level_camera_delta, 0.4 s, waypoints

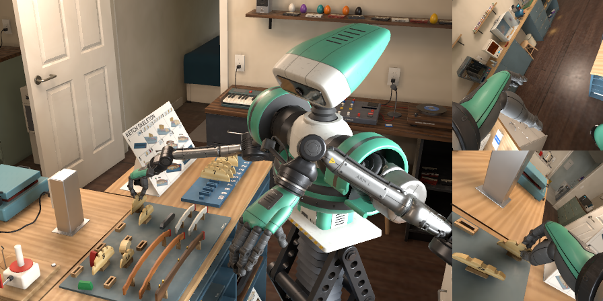R -348 999 1770, -12 99 4, -94 -12 32, 7, tips 15 35 125, 23 56 125, 7 59 126, -10 40 66, -21 39 60. L 59 588 819, 1 100 0, 82 -1 57, 96, tips 15 12 123, 21 -106 124, 4 -106 125, -12 -107 122, -28 -104 102. Base. Camera 1074, 0 42 91, 100 1 0

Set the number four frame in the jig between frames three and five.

R500502499500500500493t500506498i500498500m500492500r500500500l500500500 L500500500 B500500500
